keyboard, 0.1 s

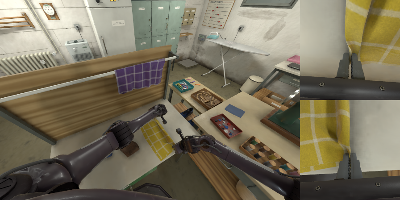R 179 726 272, -19 93 33, 87 0 50, 2. L 31 728 531, -24 88 41, -87 0 -50, 5. Base. Head 9 45. Camera 1550, 0 71 71, 100 0 0

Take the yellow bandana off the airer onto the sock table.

R> r1 z40 L> z40
